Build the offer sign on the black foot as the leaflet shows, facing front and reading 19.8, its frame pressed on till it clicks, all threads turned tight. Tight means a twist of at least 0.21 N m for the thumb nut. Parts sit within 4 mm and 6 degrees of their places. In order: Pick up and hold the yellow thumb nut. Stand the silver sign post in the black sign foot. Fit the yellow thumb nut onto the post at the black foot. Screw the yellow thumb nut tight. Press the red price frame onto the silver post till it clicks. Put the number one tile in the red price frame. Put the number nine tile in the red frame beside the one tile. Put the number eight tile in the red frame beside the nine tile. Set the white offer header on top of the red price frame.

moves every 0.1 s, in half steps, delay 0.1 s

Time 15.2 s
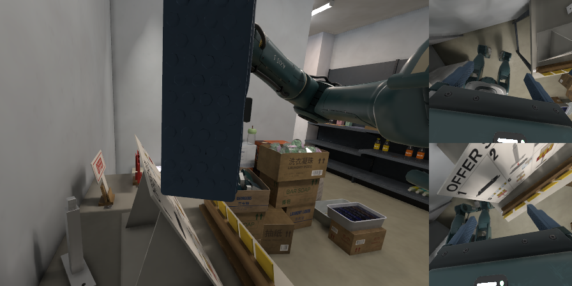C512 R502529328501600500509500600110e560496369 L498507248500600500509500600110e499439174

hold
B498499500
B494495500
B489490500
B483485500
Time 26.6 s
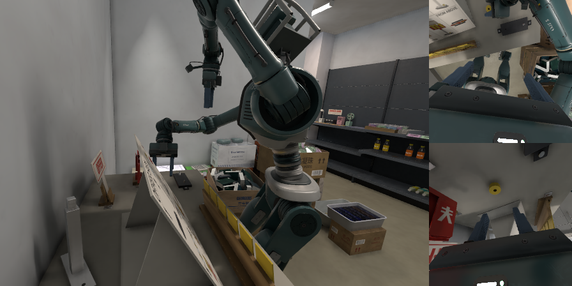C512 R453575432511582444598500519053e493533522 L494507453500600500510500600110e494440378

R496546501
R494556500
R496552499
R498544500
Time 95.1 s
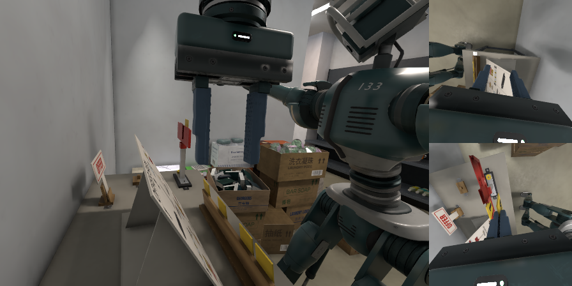C512 R480500469503600500593497536002e541472498 L504515301502599490403500476044e573460281

R441506519501500504500
R463512507501500504500
R480508503
hold
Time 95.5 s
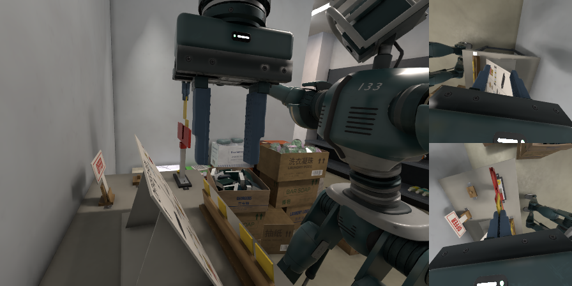C512 R467501474500600500593500536002e536471491 L503515301502599490403500476044e573460281

hold
hold
hold
R503512489498498499500
R507526480
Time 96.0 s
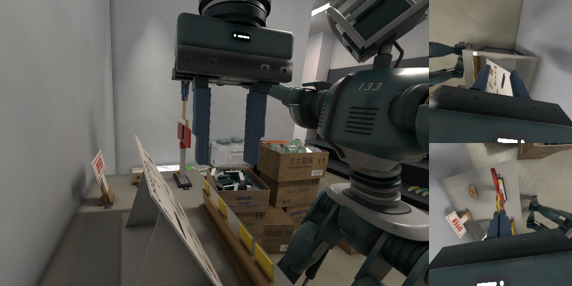C512 R466502474500600500593500536002e535471490 L504515301502599490403500476044e573460281

R504530484
R498528492
R497528497
R495526497
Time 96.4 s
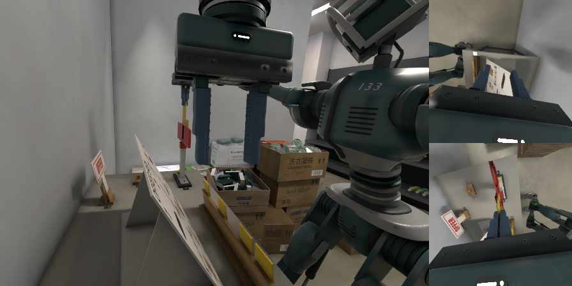C512 R467508471500600499593500537002e535473492 L504515301502599490403500476044e573460281

R498514499
R498514499500500498500
hold
hold
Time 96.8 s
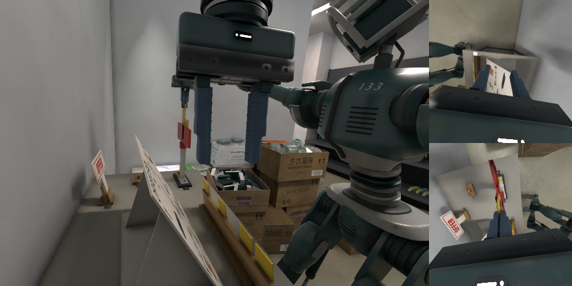C512 R467509471500600499593500537002e535474492 L504515301502599490403500476044e573460281

R498506500
R496502501
R496506501
R498512500
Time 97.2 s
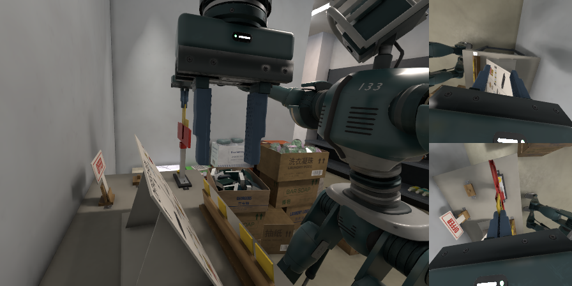C512 R466510471501600499593499537002e535474492 L504516301502599490403500476044e573460281

R498510500
R498504500498500500500
hold
hold
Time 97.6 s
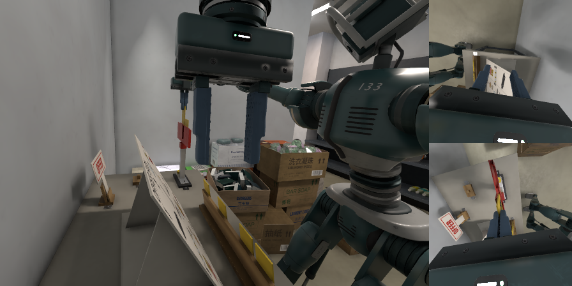C512 R466511471502600499593499537002e535475492 L504515301502599490403500476044e573460281

R500518498
R500538498
R500552500
R500556500
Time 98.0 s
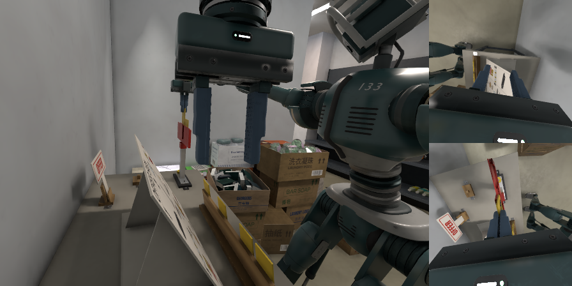C512 R466515471501600499593499537002e535477493 L504515301502599490403500476044e573460281

R500544500
R500528500
R500514500
R500508500500500500518
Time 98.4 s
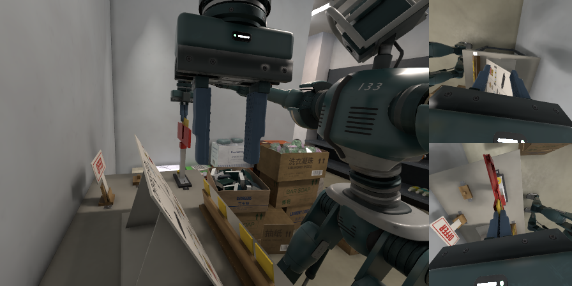C512 R466525471501600498593499537002e536480496 L504515301502599490403500476044e573460281

hold
hold
hold
hold
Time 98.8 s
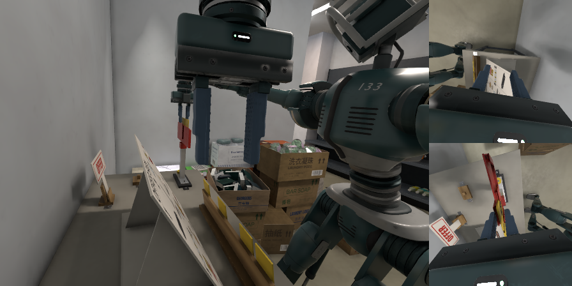C512 R466526471501600499593499537020e536481496 L504515301502599490403500476044e573460281

hold
R500480500
R500458498500500500506
R502444493
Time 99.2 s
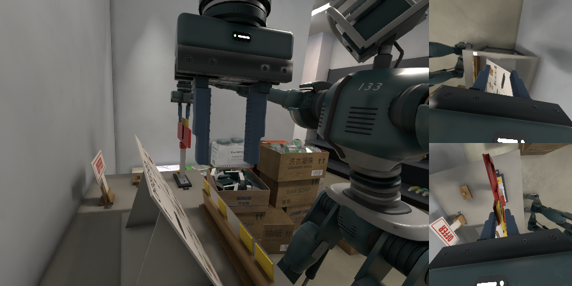C512 R466524471501600499593499537020e536480495 L504515301502599490403500476044e573460281

R509438485e499468488
R519448470501500498500
R530462453
R539480433501500498500
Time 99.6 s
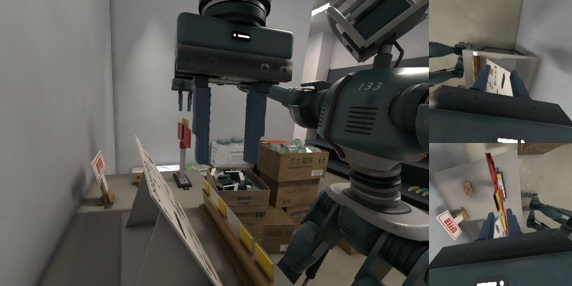C512 R468512468502600499593499537026e536475493 L504515301502599490403500476044e573460281

R548494420501500496500
R553506415501500496500
R552516413501500496500
R552524413501500496500e490494484
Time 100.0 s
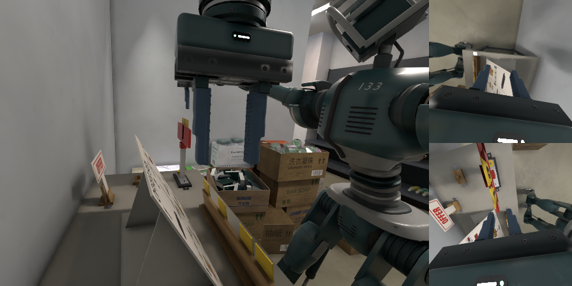C512 R478510451504600500593496537026e536473492 L504515301503599490403500476044e573460281

R553526415501500496500e489492480
R551528417501500496500e483494473
R551532417501500496500
R549534418501500496500
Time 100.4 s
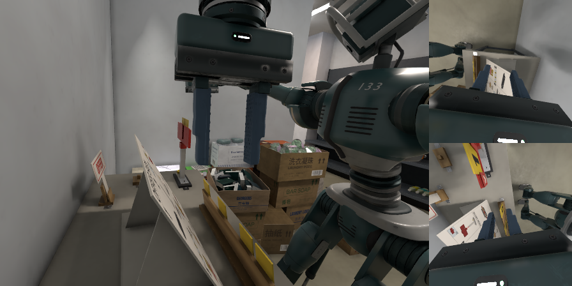C512 R488514434506600501593494537026e533472488 L504515301503599490403500476044e573460281

R549536418501500496500
R549538418501500496500
R550538419501500496500e475500449
R550538419501500496500e475498442
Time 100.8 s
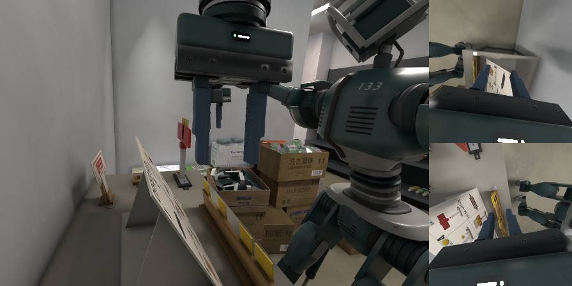C512 R501523413509599503593490536026e527472479 L504515301502599490403500476044e573460281

R550540419501500496500e476502438
R548542420501500496500e477506434
R548542420501500496500e478512429
R548542420501502496500e482512426
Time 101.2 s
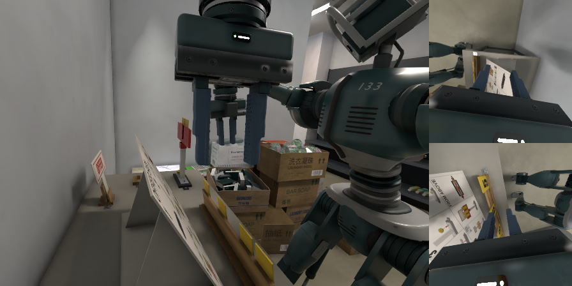C512 R510531397512599505592487536026e522472464 L504515301503599489403500476044e573460281

R548542420501502496500e485516423
R548544420501500496500e489520422
R548544422501500496500e494520419
R547544422e499524420
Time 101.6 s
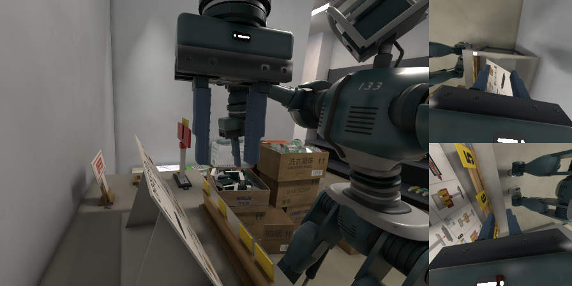C512 R521541379515599506592483535026e518476447 L504515301502599490403500476044e573460281

R547546422499500496500e503526421
R545544425499500496500
R539540433501500498500
R529530450
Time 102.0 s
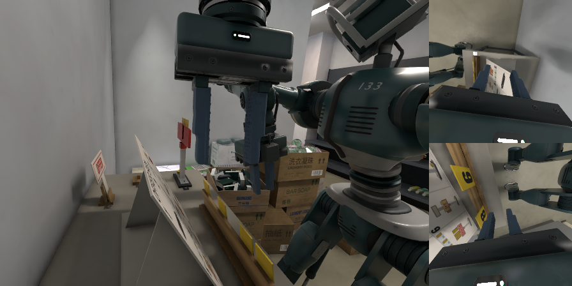C512 R531551361518598507592480535026e519481428 L504515301502599490403500476044e573460281

R519518468
R511510485
hold
hold
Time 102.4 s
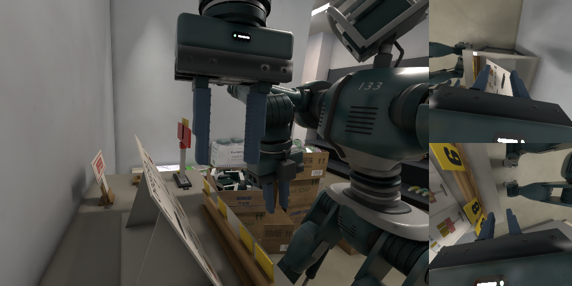C512 R537557351519598508591480535026e521485419 L504515301502599490403500476044e573460281

hold
R482498494500500498500
R461500485
R440508476500498500500
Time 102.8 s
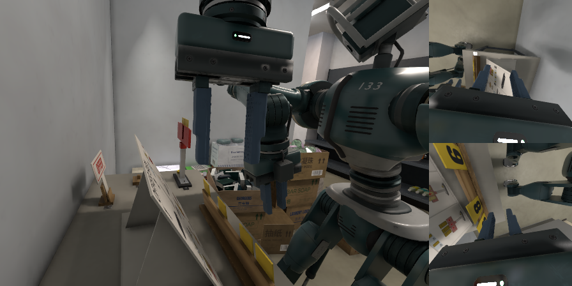C512 R535557351519598507591479535026e521485419 L504515301502599490403500476044e573460281

R429514472
R436522477
R454532483
R477538489
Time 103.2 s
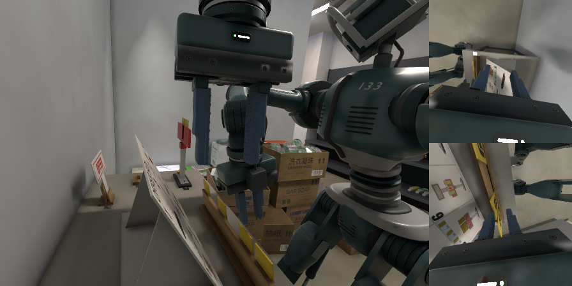C512 R520561345520598508591479536026e523491413 L504515301502599490403500476044e573460281

R495540497
R504540501
R507534502498500500500
R504518501
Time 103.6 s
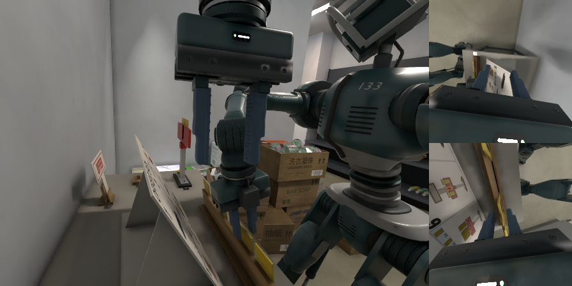C512 R519569345519598508591479536026e523496411 L504515301502599490403500476044e573460281

R500504502
R500500500
hold
R500500500500500500474
hold
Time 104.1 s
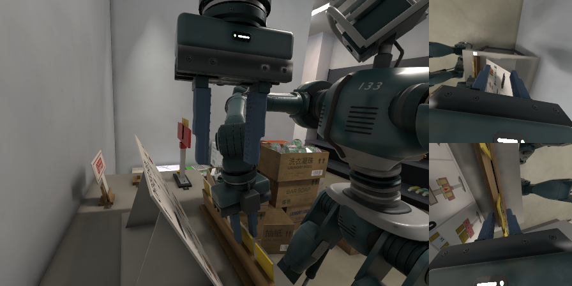C512 R519571345519598507591479536026e523497412 L504515301502599490403500476044e573460281

hold
hold
hold
hold
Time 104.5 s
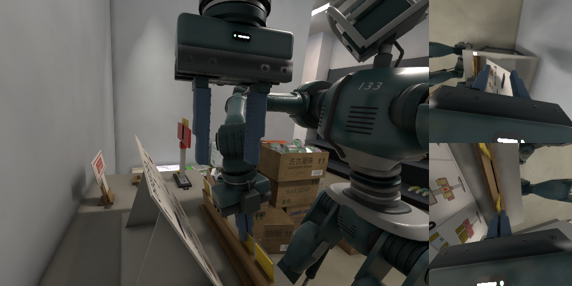C512 R520571345519598507591479536003e523497412 L504515301502599490403500476044e573460281

R498496499
R495478497
R491458496
R486434495
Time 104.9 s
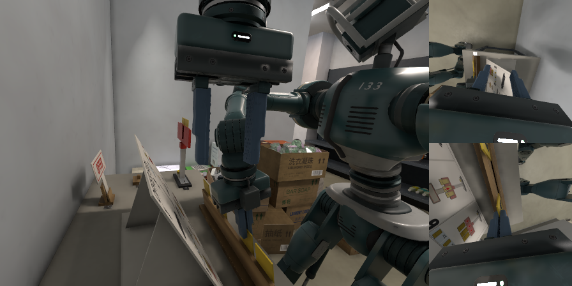C512 R519568344520598507591479536002e523497412 L504515301502599490403500476044e573460281

R483420496500498500500
R486418503499492504500
R491422515498486507500
R499422535496482507500
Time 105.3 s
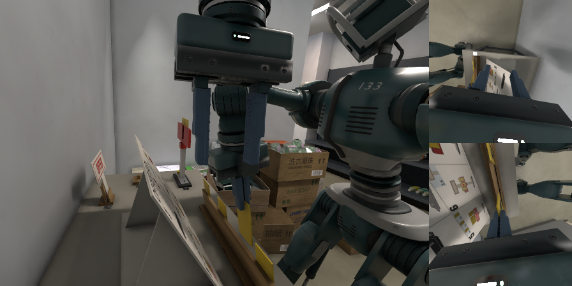C512 R516553344518598507590480538002e523488412 L504515301502599490403500476044e573460281

R507422552496478509500e489438563
R510424564496474509500e491440572
R513428569494474510500e495444580
R516432572494474508500e499454585
